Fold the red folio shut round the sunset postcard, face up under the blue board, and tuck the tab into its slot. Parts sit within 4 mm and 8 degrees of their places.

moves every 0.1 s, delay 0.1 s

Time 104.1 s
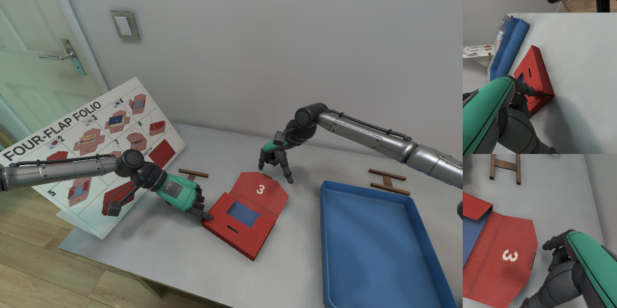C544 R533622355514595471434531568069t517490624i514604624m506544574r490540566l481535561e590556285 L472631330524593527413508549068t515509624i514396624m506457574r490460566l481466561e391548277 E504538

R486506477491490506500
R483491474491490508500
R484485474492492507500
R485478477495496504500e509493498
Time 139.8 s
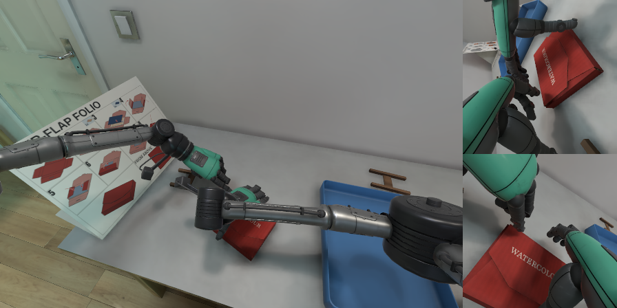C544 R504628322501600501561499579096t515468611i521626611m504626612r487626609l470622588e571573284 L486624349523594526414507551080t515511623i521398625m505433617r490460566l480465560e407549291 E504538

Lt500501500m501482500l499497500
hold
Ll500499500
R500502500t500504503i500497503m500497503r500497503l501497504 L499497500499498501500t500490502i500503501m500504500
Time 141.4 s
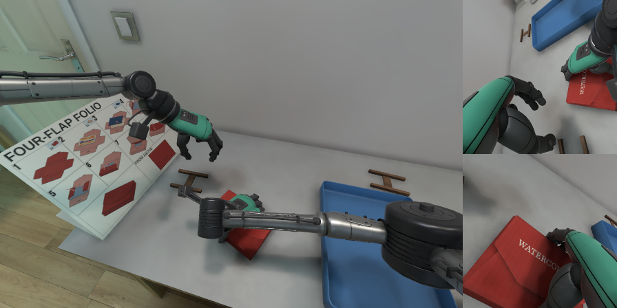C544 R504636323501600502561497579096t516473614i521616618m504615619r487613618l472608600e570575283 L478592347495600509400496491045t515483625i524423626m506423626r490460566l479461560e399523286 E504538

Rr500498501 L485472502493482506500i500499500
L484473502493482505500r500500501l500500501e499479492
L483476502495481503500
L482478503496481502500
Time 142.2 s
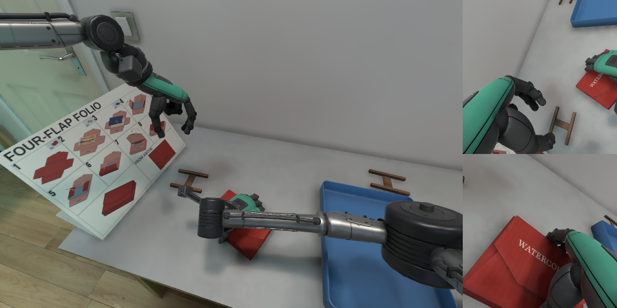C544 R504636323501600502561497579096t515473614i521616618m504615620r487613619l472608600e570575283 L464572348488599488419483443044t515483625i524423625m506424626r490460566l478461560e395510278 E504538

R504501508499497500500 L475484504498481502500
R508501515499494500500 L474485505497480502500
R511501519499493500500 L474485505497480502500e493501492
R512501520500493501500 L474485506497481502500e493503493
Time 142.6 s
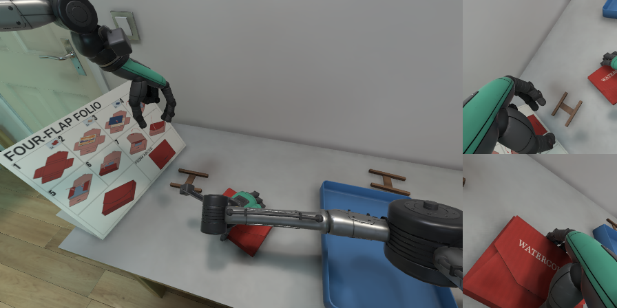C544 R506636326502600502558497582096t515473614i521616618m504615620r487613619l472608600e572574283 L454565349490598482439480424044t515483625i524423625m506424626r490460566l478461560e392509274 E504538

R511501521500493501500 L473486505498481502500
R511501521500493500500 L473486505497480502500
R511501520499493500500 L474485505497480502500
R511501520499493501500 L474485505497481502500
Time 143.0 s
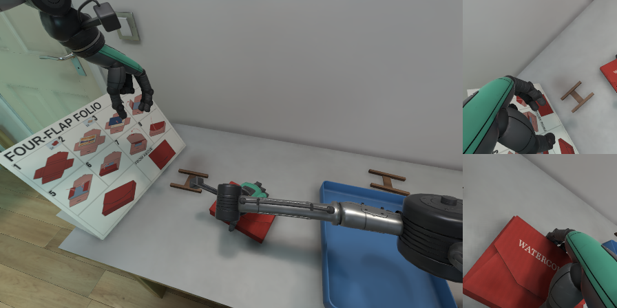C544 R510636334501600502550497587096t515473614i521615618m504615620r487613619l472608600e576571284 L443559351494597476463476410044t515483625i524423625m506424626r490460566l478461560e389510271 E504538

R512501520500493501500 L473486505498481502500
R512501520500493500500e510491502 L473487506498481502500
R512501520500493500500 L473489506497480502500
R511501520499493500500 L473491507497480502500
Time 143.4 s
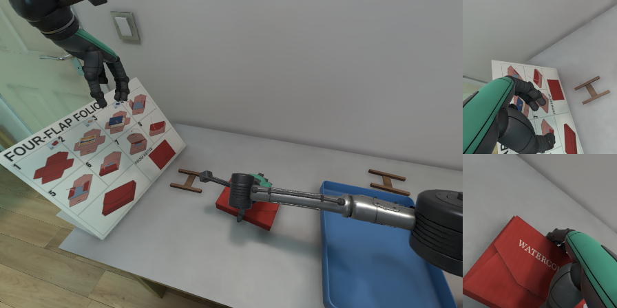C544 R514636342501600502541497591096t515473614i521615618m504615620r487613619l472608600e579569284 L432553353499596472489472405044t515483625i524423625m506424626r490460566l478461560e388508269 E504538

R511500520499493500500 L474492508497481502500
R510501519500493500500 L473494508497481501500
R507501512 L472496509497481500500
L472498509497480499500
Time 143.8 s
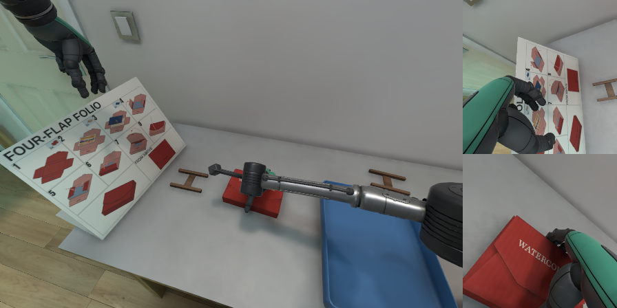C544 R518636349501600502531498595096t515473614i521615618m504615620r487613619l472608600e582566284 L421550355506595469516468406044t515483625i524423625m506424626r490460566l478461560e389507269 E504538

L472499510497480499500
L472500511496481499500e505506510
L472502512496481499500
L472504512497481499500
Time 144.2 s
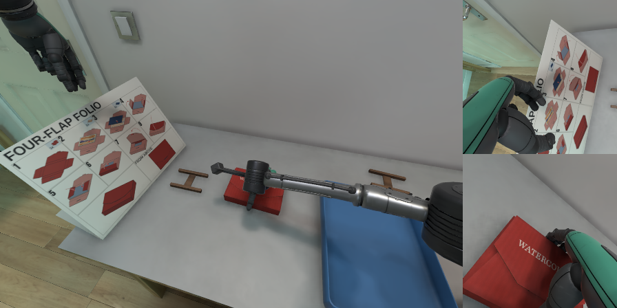C544 R518636350501600503530497595096t515473614i521615618m504615620r487613619l472608600e582566284 L410549359517593468540464416044t515483625i524423625m506424626r490460566l478461560e391508272 E504538

L472504512497480499500
L473505511497480499500
L477507512497481499500
L480511513497481498500
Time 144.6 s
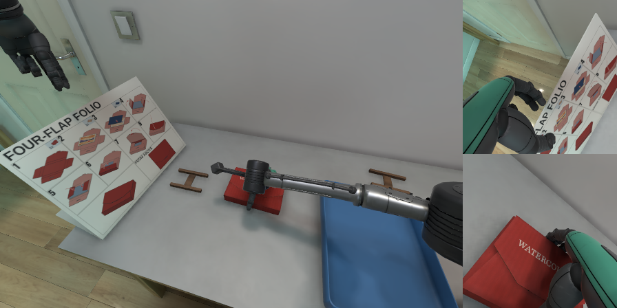C544 R518636350501600503530497595096t515473614i521615618m504615620r487613619l472608600e582566284 L399550363529591470561458432044t515483625i524423625m506424626r490460566l478461560e394509277 E504538

Rt498500500i501497501r501498501 L485516515497481498500
L489520517497480497500
L493524518498480497500
L496524517498482497500
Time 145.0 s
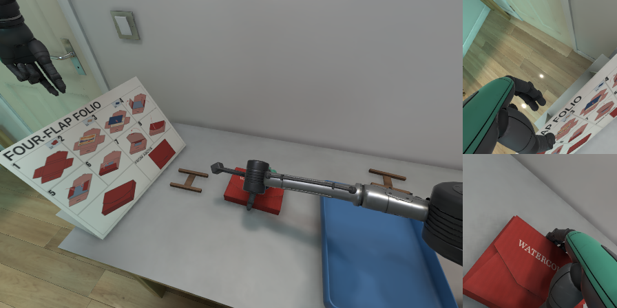C544 R518636350501600503530497595096t515473614i521615618m504615620r488613619l472608600e582566284 L393556369540588475575453453044t515483625i524423625m506424626r490460566l478461560e401513285 E504538

L498515511499489498500
hold
hold
hold
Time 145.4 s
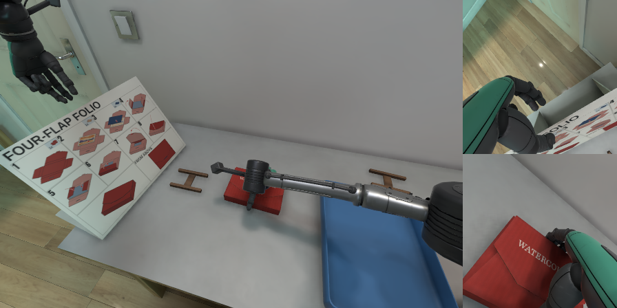C544 R518636350501600502530497595096t515472614i521615619m504615620r488613619l472608600e582566284 L392563374547586481580449467044t515483625i524423625m506424626r490460566l478461560e409518292 E504538

Rt500501500i500499501 L505507498501503500500t500496500i500504500m500504500
Rt500501500r500499500 L510515495502505499500t500495500i500505500m500506500
R500500500t500499500i500500499m500501500r500501500l500501500 L512518493503505499500t500495500i500505500e474496481
R500498500t500497499i500501499m500502499r500502499l500502499 L511516493502503499500t500495500i500505500m500505500e482497486
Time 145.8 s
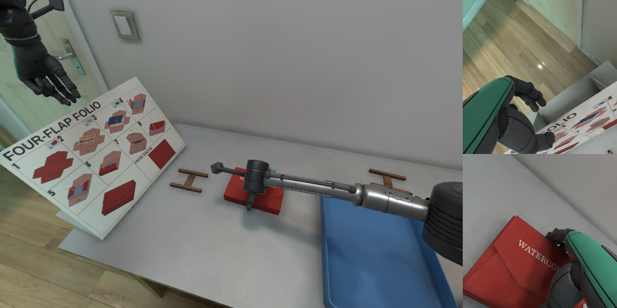C544 R518636350501600502530497595096t515473614i521616618m504615620r488613619l472608600e582566284 L394566373546587480579450464038t515480625i524426625m506427626r490460566l478461560e404518289 E504538

R500491500t500496498i500501499m500503498r500502499l500502498 L509514495t500497499i500502499m500502499
R501483500t500497497i500503498m500503497r500502498l500502498 L507513496t501490498i500505499m500505498r500500498l501500498
R500473500t500496496i500507495m500508494r500507495l500506495 L507512497t500499500i500501500m500501500r499500500l501500500
R500466500t500498498i500507495m500508495r500506494l499512490e507485504 L506511497t500493499i500504500m500504500r500500499l500500499
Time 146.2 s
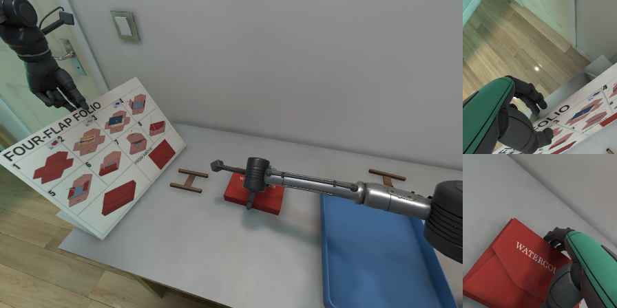C544 R518633350501600502530498595096t515470612i521617617m504618618r488615618l472608599e583565284 L397572371546587481577450461028t515474624i524431625m506432625r490460566l478461559e399518285 E504538

R499462500i500506496m500506496r500510492e507482505 L506511497t499504501i500499501m500498501r500500501l500500501
R500463500l499506494 L506511497
R501476500499500500500m500501499l499504496 L504507498
hold
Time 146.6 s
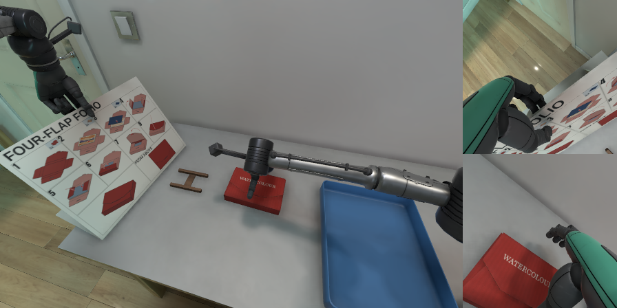C544 R518618350501600503530497595096t515468611i521625612m504625612r488625610l471618591e586559286 L400577370546587481577450461026t515473624i524432626m506432625r490460566l479461559e397519284 E504538

hold
hold
R517495491 Lt500497500i500504500m500503500
R535490483499499501500 Lt500495500i500506500m500505500
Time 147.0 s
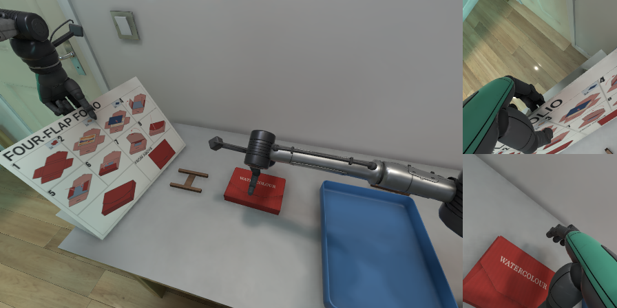C544 R518616350501600502530498595096t515468611i521625612m504626612r488627609l471621588e586558286 L400577370546587481577450461028t515475624i524432626m506432625r490460566l479461559e397519283 E504538

R547487479498499501500 L501499499t500495500i500506500m500505500
R547487479498498501500e542486472 Lt500495500i500507500m500505500
R546488480498498500500e540484470 Lt500496500i500506500m500505500
R545488480498499500500e537484467 Lt500496500i500507500m500505500
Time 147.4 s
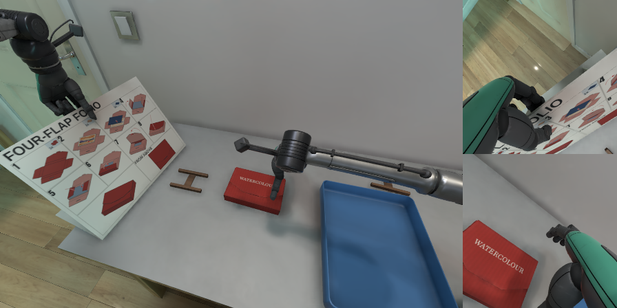C544 R534612343499600500529500596096t515468611i521625612m504626612r488627609l471621588e602555277 L400577370546587481577450461017t515470624i524438626m506437625r490460566l479461559e397519284 E504538

R545488479497499500500 Lt500496500i500507499m500505500
R545486480 Lt500496500i500507499m500505500
R546488480498499500500 Lt500495500i500502499m500505500
R546488480498499501500 Lt500495500m500505500
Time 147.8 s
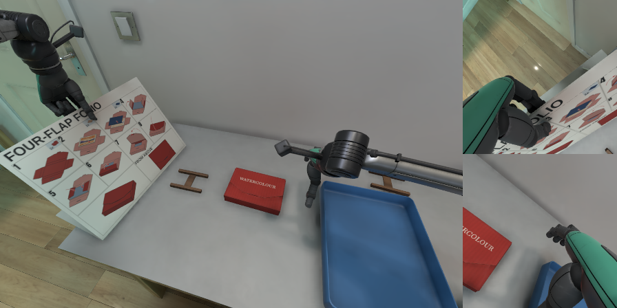C544 R553607335500600498527502596096t515468611i521625612m504626612r488627609l471621588e616549262 L400578370546587481577450461006t515465624i524446626m506443625r490460566l479461559e397519284 E504538

R546488479497499501500 Lt500495500m500505500
R545487479 L502498499t500499500i499502500m500501500
R545487480498499500500 L510494496502501504500t501492497i498506498m500504497r500500499l500500499
R545488480498498500500 L520490491504501508500t502484493i498510496m499507495r500500497l500500497e489492486
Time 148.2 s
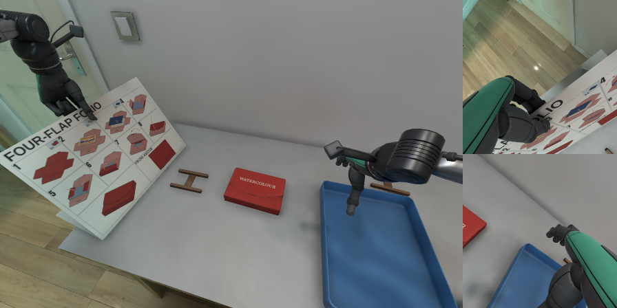C544 R571602326499600495526505596096t515468611i521625612m504626612r488627609l471621588e626542244 L400578370546587481577450461001t515462625i524445626m506447626r490460566l479461559e397519284 E504538

R545488479498498501500 L528487487506500512500t502479491i498511495m499510494l501500497e489490487
R543488480498499501500 L532485486506500513500m499509495r500500497e493489489
R528491488 L534484486506500514500r500500497l501499498
R511497496 L531484487505500513500l501500498
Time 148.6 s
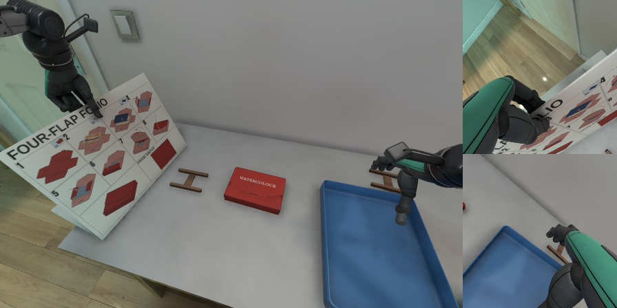C544 R589597318498600492523508597096t515468611i521625612m504626612r488627609l471621588e629535225 L410573366533594487583465457000t515460624i524447625m506448625r490460563l479461557e393515278 E504538

L520480492503500508500r500500497l500500498
L509474497i497510496r500500497l500500498
L502470499
L500472499r500499498l500499498
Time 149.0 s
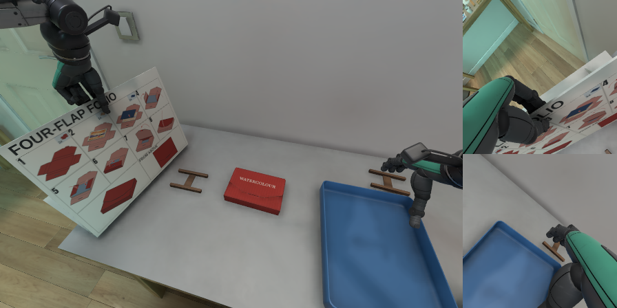C544 R592596317498600492523508597096t515468611i521625612m504626612r488627609l471621588e629534223 L418565363521598492587478456000t515460624i524447625m506448625r490460559l479460554e394511277 E504538

L500481499
hold
Lr500499499l500499499
hold
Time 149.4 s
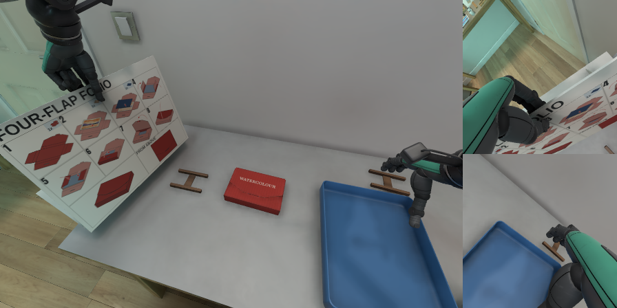C544 R592596317498600492524508597096t515468611i521625612m504626612r488627609l471621588e629534223 L418558363521597492587477456000t515460624i524447625m506447625r490459558l479459552e394509277 E504538

L502499498500502500500
L513499488500508500500r499499499e495498493
L525498477500515500500e490498487
L531499470500519500500e487500484
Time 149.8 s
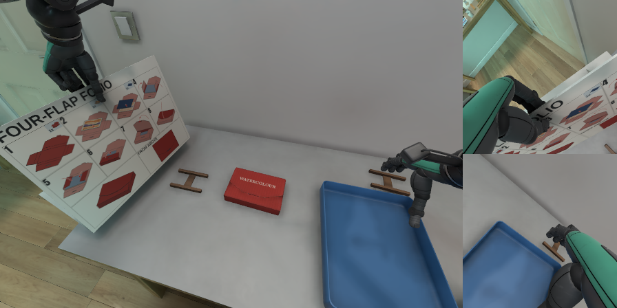C544 R592596317498600492524508597096t515468611i521625612m504626612r488627609l471621588e629534223 L420558361521597491585477452000t515460624i524447625m506448625r490459557l478458551e394509276 E504538

L532498468500520499500e488500485
L532499468500520499500
L532499469500521499500
L532500470500521499500
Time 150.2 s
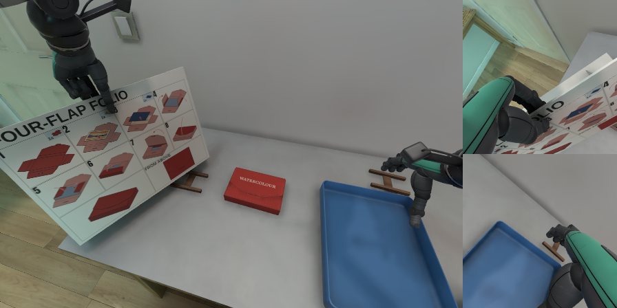C544 R592596317498600492524508597096t515468611i521625612m504626612r488627609l471621588e629534223 L433558349517597486569478431000t515460624i524447625m506447625r490458556l478458551e389509270 E504538

L532499470500520499500
L531499469500520499500
L531499469500520499500
L532499469500520499500e499497496
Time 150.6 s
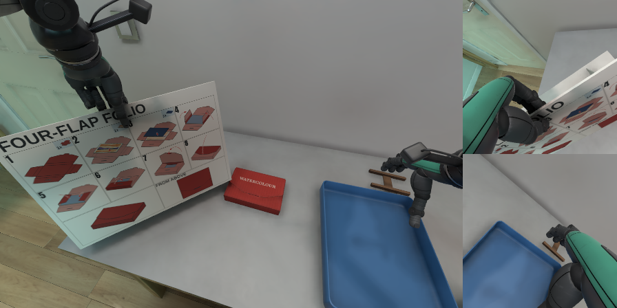C544 R592596317498600492524508597096t515468611i521625612m504626612r488627609l471621588e629534223 L446559336513598482546478414000t515460624i524447625m506447625r490458556l478458551e386510267 E504538

L532499470500520499500
L532499470499520499500
L531500469499520499500
L532500469500520499500
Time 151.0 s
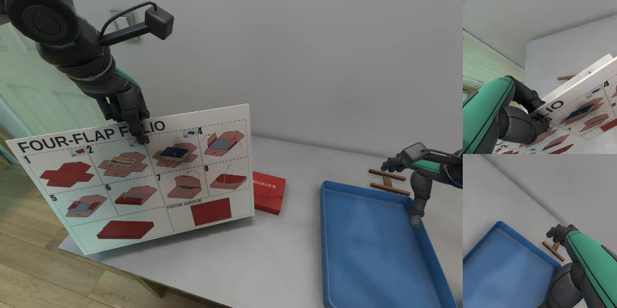C544 R592596317498600492524508597096t515468611i521625612m504626612r488627609l471621588e629534223 L459559324508598479520478405000t515460624i524448625m506447625r490458556l478458551e386509266 E504538

L532500469500520499500
L532499469500520499500e508491505
L531500470500519499500e509489505
L528503473500518499500
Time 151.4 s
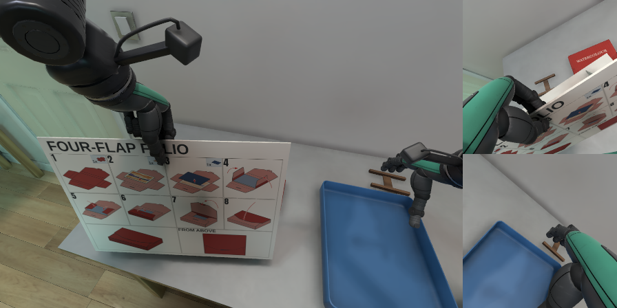C544 R592596317498600492524508597096t515468611i521625612m504626612r488627609l471621588e629534223 L472559311502598478492478403000t515460624i524447625m506447625r490458556l478458551e388507267 E504538

L523509477500516499500
L514516486
L506521494499503500500
L503523503497501500500
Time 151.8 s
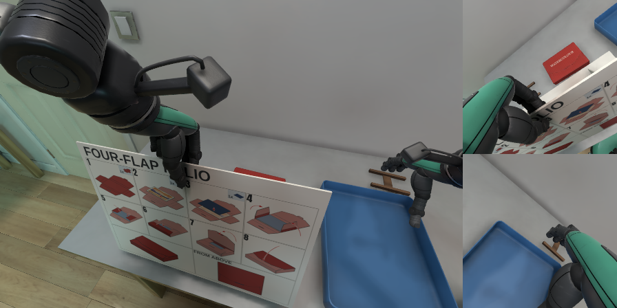C544 R592596317498600492523508597096t515468611i521625612m504626612r488627609l471621588e629534223 L481563302498598479472479406000t515460624i524448625m506447625r490458556l478458551e391505271 E504538

L503522511495500501500
L506517521492499502500
L508513529489500503500e522498522
L509511530488500503500
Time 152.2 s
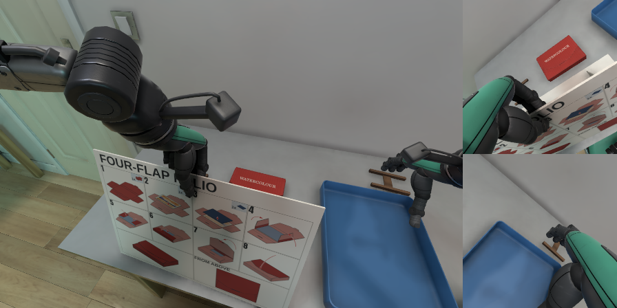C544 R592596317498600492524508597096t515468611i521625612m504626612r488627609l471621588e629534223 L483572306496596472472472408000t515460624i524448625m506447625r490458556l478458551e395507276 E504538

L507511527489500503500
L506512524490500503500
L505512522491500503500
L504507514494500502500
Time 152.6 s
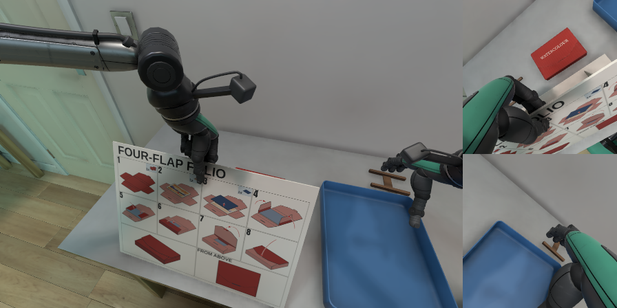C544 R592596317498600492524508597096t515468611i521625612m504626612r488627609l471621588e629534223 L485577317491590456474456414000t515460624i524447625m506447625r490458556l478458551e404508285 E504538

hold
hold
hold
L500502500t502484494i498507497m499506497r500499500
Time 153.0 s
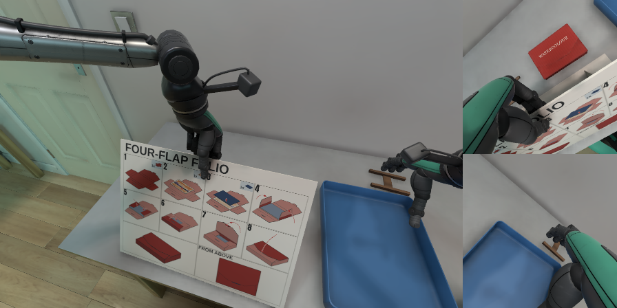C544 R592596317498600492524508597096t515468611i521625612m504626612r488627609l471621588e629534223 L487578320490587451474450417000t515461624i524448625m506448624r490458556l478458551e408509289 E504538

L500504501t501495498i499502499m500502499
Lt500501500i500499500m500499500r500501500
Li500498500m500498500r500501500
Lt500500499i501497500m500497500
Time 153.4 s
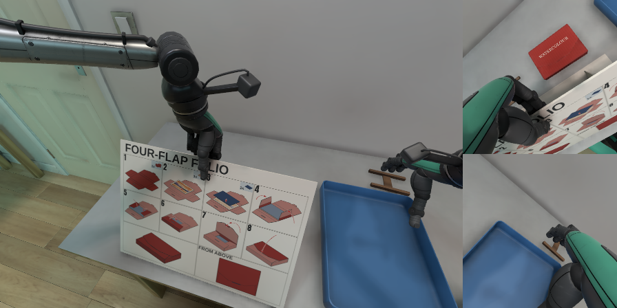C544 R592596317498600492524508597096t515468611i521625612m504626612r488627609l471621588e629534223 L487579321490587452474451417000t515464624i523448625m506449624r490458556l478458551e408510289 E504538

Lt500500499i500497500m500497500
Lt500503499i500493500m500493500r500500501l500501501
L500498501t500509500i500488501m500488501r500501502l500502504
L502488507t501517500i500483501m500483501r500501506l500501503
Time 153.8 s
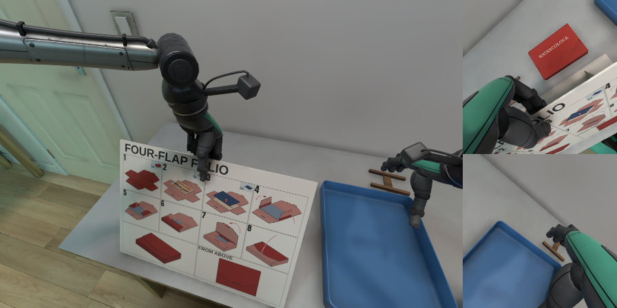C544 R592596317498600492523508597096t515468611i521625612m504626612r488627609l471621588e629534223 L487579321490587452474451417008t515467624i524444625m506444624r490459557l478459552e408510289 E504538

L504476513t501519500i500482501m500482501l501502503
L505469517t500518500i500482500m500482500l501501504e509490501
L504468517i500486500m500486500r500500502l501501504e509488500
L500465515r500500502l500499503e508488499
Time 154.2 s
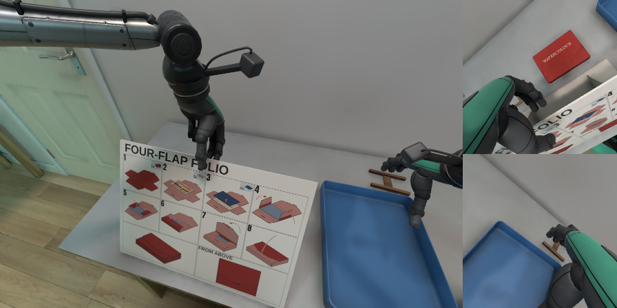C544 R592596317498600492524508597096t515468611i521625612m504626612r488627609l471621588e629534223 L488572325490587452474451417048t515486624i524423626m506423625r490460562l479461556e410508289 E504538

L495462513r500500502l500500502e504489497
L488458510r500500502e498489493
L484457508r500500502e496488491
L488471504e496494494
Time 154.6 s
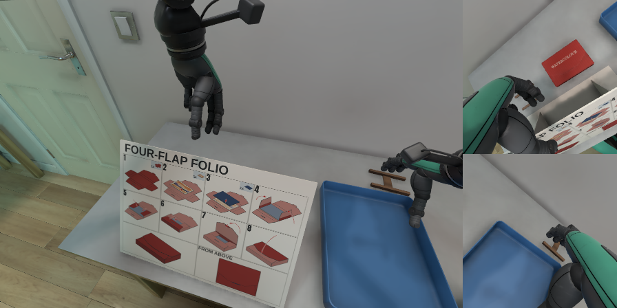C544 R592596317498600492524508597096t515468611i521625612m504626612r488627609l471621588e629534223 L486556330490587452474451417062t515492624i524415626m506415625r490460565l478461559e411503288 E504538

Le499498498
hold
hold
L500500500
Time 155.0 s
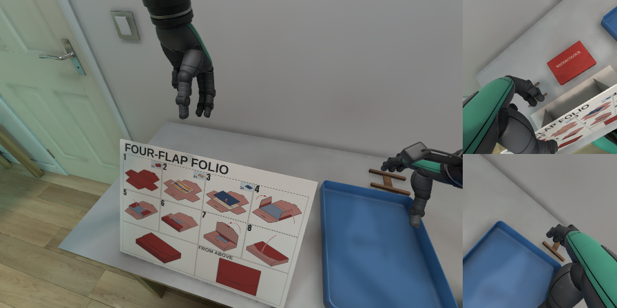C544 R592596317498600492524508597096t515468611i521625612m504626612r488627609l471621588e629534223 L483549331490587452474451417063t515492624i524415626m506415625r490460566l478461560e411501286 E504538

hold
hold
hold
hold
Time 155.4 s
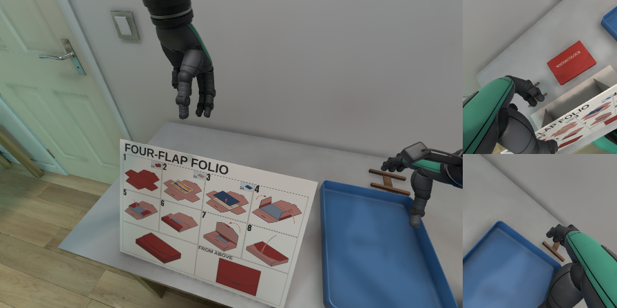C544 R592596317498600492524508597096t515468611i521625612m504626612r488627609l471621588e629534223 L483549331490587452474451417063t515492624i524415626m506415625r490460566l478461560e411501286 E504538

hold
hold
hold
hold
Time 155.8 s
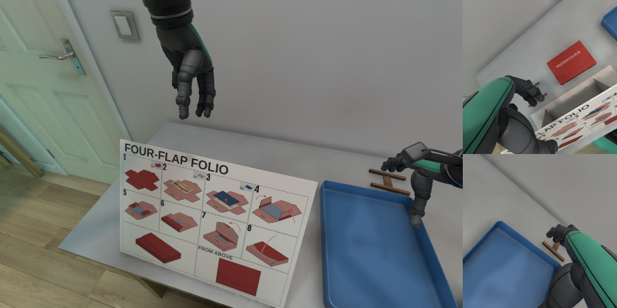C544 R592596317498600492524508597096t515468611i521625612m504626612r488627609l471621588e629534223 L483549331490587452474451417063t515492624i524415626m506415625r490460566l478461560e411501286 E504538

done
